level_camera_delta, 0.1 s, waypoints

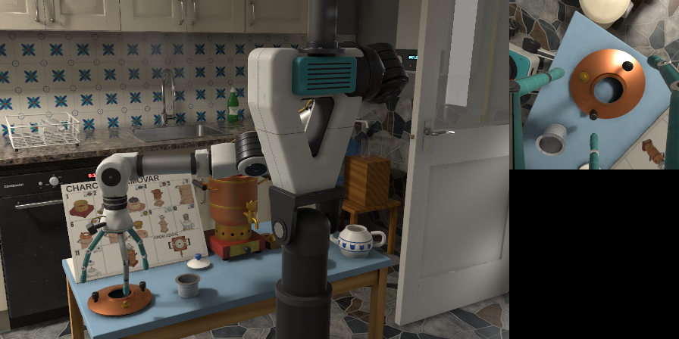R -349 614 1209, -1 100 0, -48 0 88, 155, tips 0 -59 201, 83 48 199, -83 48 200. Base. Camera 698, 0 25 97, 100 -1 0

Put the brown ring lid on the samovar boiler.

R500510500500500500496t500507498i499499500m501500500 B500500500
